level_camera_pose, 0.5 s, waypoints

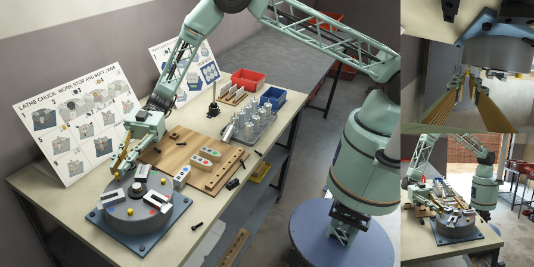R -237 578 636, -25 8 -97, 97 0 -25, 13. Base. Camera 701, 0 58 81, 100 -1 0
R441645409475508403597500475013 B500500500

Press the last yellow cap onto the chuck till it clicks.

R441646409475510404597500475000 B500501500
